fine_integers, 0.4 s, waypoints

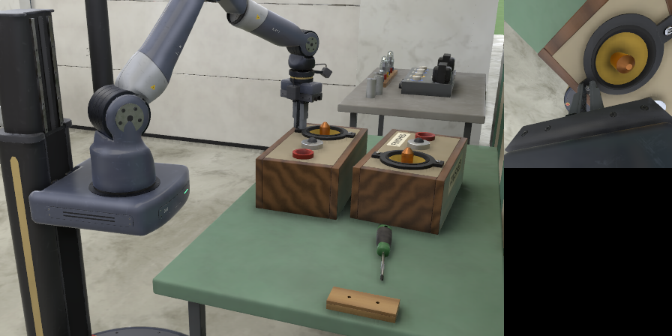R 399 406 152, 0 0 -100, 88 -47 -1, 10. Base. Camera 673 -1136 575, -24 91 -33, 97 26 0
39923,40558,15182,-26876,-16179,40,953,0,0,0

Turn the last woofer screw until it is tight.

40027,40442,15206,-25191,-18708,-67,2453,2,12,-1
